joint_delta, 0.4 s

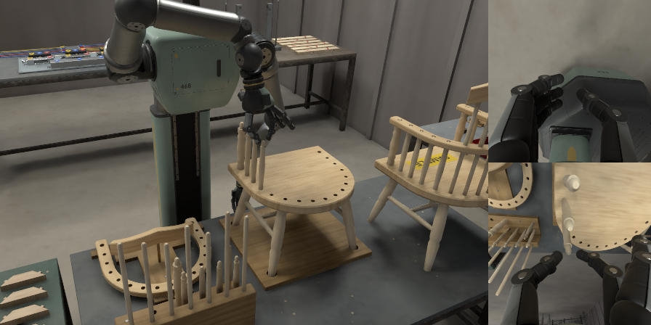R joints 128 6 -101 111 -66 18 99, 442 76 1031, 23 12 -97, -18 98 8, 21, tips 0 -20 145, 23 94 136, 0 18 147, -23 94 136. L joints -10 29 -118 48 25 -24 -74, -140 296 322, 0 -2 -100, 100 1 0, 20, tips 0 20 145, 23 -18 146, 0 -18 146, -23 -18 146. Torso joints 666. Base. Camera 1429 -475 1566, -78 39 -48, 43 90 3

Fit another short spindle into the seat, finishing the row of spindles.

R530582490510480538445500t500500500i500508493m500501500r500508494 L501501500503500498499501t500500500i500499500m500499500r500499500 B500500500
